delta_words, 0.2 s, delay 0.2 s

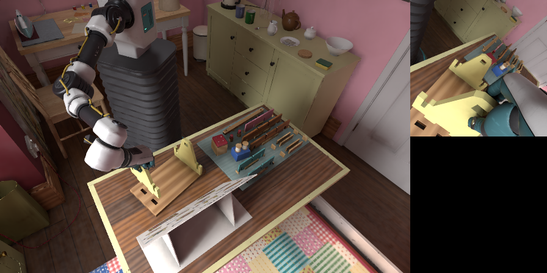R -202 723 504, 1 100 3, 63 -3 78, 5, tips 15 39 125, 20 60 126, 2 59 127, -10 40 66, -22 39 59. Base. Camera 966, 2 74 67, 100 -3 0

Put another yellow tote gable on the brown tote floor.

R down 75 tipaway 0 close 5t503535483i500481492m502487494l500500500 B500500500
